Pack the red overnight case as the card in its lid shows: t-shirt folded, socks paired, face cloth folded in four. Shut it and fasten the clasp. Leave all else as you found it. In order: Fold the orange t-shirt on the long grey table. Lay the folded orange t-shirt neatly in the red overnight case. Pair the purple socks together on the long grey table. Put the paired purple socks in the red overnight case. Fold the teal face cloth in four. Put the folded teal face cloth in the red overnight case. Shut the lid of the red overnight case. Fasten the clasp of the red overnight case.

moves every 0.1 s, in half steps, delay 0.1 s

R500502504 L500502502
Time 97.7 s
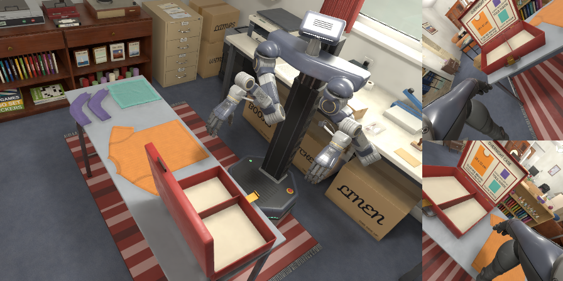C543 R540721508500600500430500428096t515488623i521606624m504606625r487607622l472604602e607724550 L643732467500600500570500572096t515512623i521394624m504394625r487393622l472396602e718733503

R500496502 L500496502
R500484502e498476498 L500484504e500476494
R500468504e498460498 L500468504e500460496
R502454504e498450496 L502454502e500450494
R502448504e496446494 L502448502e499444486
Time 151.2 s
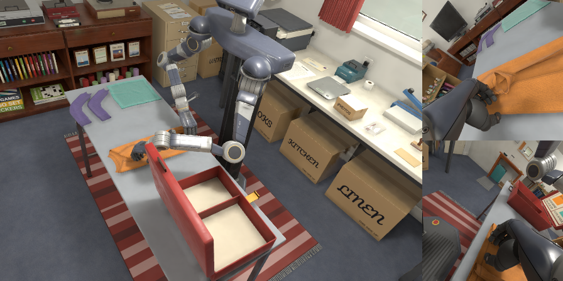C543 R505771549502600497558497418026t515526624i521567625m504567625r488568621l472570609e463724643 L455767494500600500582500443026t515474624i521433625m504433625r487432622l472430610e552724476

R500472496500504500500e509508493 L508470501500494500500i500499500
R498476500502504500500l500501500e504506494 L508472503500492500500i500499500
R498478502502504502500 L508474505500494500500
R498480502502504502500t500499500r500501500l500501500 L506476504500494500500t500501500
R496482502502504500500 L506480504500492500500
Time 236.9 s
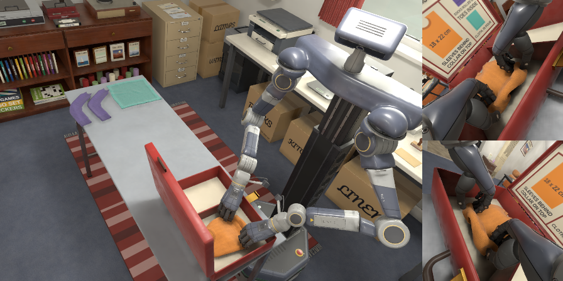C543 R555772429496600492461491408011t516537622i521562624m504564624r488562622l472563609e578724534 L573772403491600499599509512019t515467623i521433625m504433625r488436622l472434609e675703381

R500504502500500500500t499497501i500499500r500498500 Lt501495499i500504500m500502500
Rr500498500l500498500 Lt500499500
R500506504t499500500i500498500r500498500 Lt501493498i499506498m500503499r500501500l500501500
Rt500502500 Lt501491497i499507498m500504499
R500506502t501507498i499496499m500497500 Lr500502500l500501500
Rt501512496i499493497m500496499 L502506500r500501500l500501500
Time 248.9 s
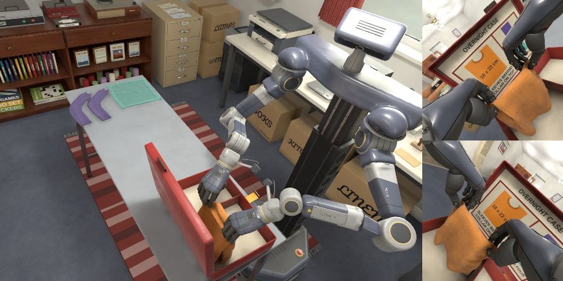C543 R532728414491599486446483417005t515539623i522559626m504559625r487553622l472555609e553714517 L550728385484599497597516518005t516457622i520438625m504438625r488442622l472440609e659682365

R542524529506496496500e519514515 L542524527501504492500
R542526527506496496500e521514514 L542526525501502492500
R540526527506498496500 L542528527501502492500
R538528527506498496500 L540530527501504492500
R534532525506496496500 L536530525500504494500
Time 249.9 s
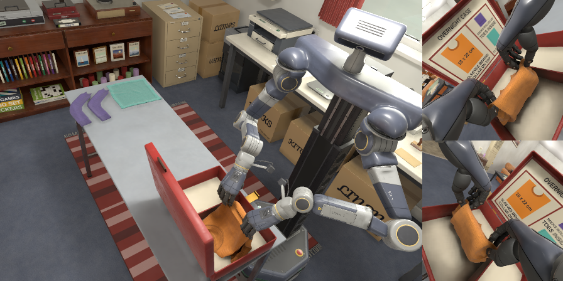C543 R552744427498600496451495413005t515539623i522559626m504559625r487553622l472555609e571723525 L570744398495600499599505512004t516457622i520438625m504438625r488442622l472440609e670689370

R523534516506496496500 L523534516501504492500
R521534516506498496500 L521532516501504492500
R519532513506498496500 L519532513500502494500
R517530511506498496500 L515530511500502494500i500507498
R513528511506498498500 L511528509500502494500
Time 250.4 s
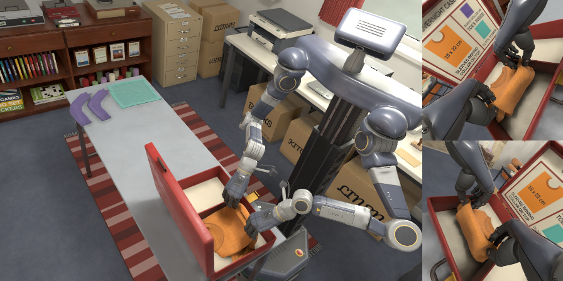C543 R558752430501600502453502412005t515539623i522559625m504559625r487553622l472555609e577725527 L575752402502600500600498510004t516458622i520438625m504438625r488442622l472440609e671690370

R509526509504498498500 L509526509500502494500
R506524506502498498500 L508524507500502496500
R506524506502498498500 L506524504
R506524506502498498500 L504522504500500498500
R504522504e494498502 L504520504500502498500
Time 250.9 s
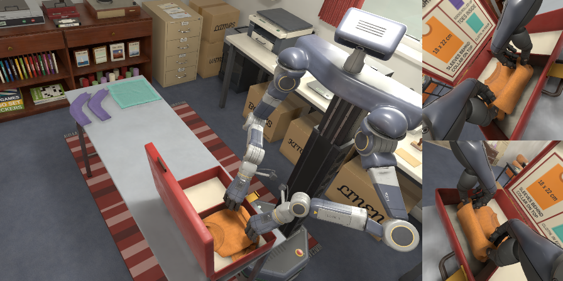C543 R560759432503600505455506411005t515539623i522558625m504559625r487553622l472555609e581725528 L577759403506600501600494508004t517458622i521438625m504438625r488442622l472440609e670692372

R504520504502500500500e492498501 L502520504498502498500t500491497
R504518504502500500500e496498500 L502518504
R504516502502498498500e498500498 L502516502500500498500
R502516502e498500498 L502516502i500507498m501504499
R502516502e498500500 L502516502500502498500
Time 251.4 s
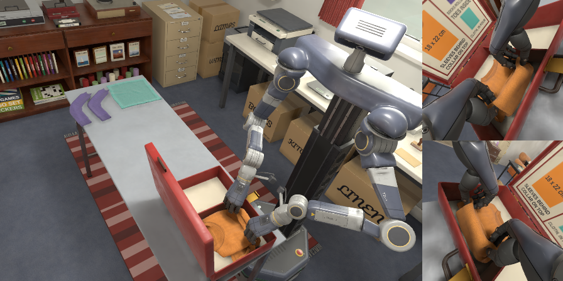C543 R561764432504600507456508411005t515539624i522558625m504559625r487553622l472555609e581725528 L578764404508600500599492507004t517457622i521438625m504438625r488442622l472440609e669694372

R500510504 Lr500501500
Li500508498l500501500
hold
hold
Lt500490496m500504498
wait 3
R498496502 L498496500
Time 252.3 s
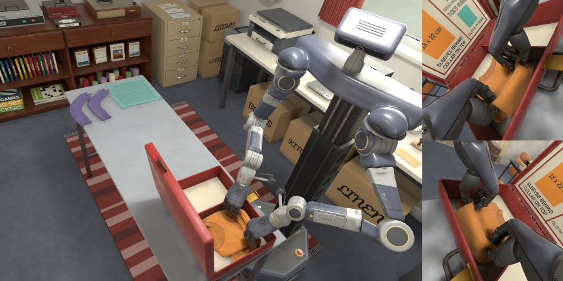C543 R561765432504600507456508411005t515539624i522558625m504559625r487553622l472555609e581725528 L578765404509600500599491506004t517458622i521438625m504439625r488443622l472441609e669694372

R496490500498500502500 L496490498500498502500
R494486500498502502500 L496486498500498504500
R494484500498502502500 L496484496500498504500
R492482499496502502500 L494480496500498504500
R490480497496502502500 L492478493498498504500
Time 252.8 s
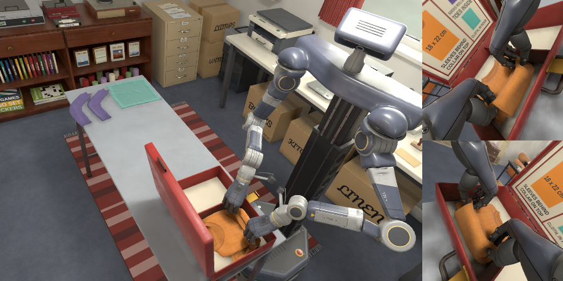C543 R559761431503600506455506411005t515539624i522558625m504559625r487553622l472555609e579725528 L576761403506600501600494508004t517458622i521438625m504439625r488443622l472441609e670693372

R488476497496502504500 L490476493498498506500
R488472495494502504500 L488474493500498506500
R486470493494502504500 L487470491500498506500
R484468493494502504500 L485466489500498506500e495482488
R481464491496504502500 L481462487500496506500e491478485
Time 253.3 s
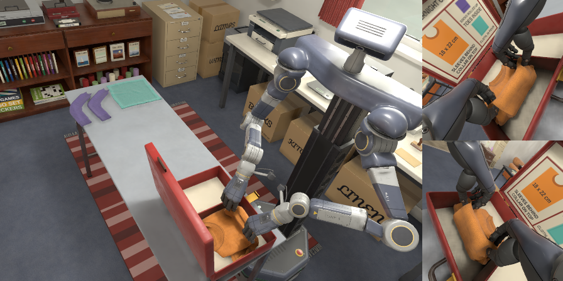C543 R555754429500600501453501412005t515539624i522558625m504559625r487553622l472555609e575724527 L573753400501600500600499510004t517458622i521438625m504439625r488443622l472441609e670691370

R477460488496504502500 L479460486500496506500
R475458486496502502500 L477458482500496504500
R473456484496504502500 L475458480498496504500
R471454482496504504500 L473456480498498506500
R471454482496504504500 L471454480500496506500
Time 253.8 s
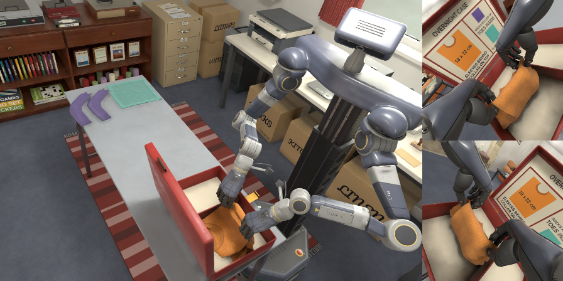C543 R548742424498600497450496414005t515539623i522558625m504559625r487553622l472555609e563720521 L566742395496600499599504513004t517458622i521438625m504439625r488443622l472441609e666686367

R469454484496504502500e449472478 L471454480500496504500
R469454484494504502500e451472478 L471454480500496504500
R469452482494502504500 L472450478498496506500
R471452482496502504500 L474448478498498506500e483466485
R473452482496504504500 L475452480500498506500e483466487
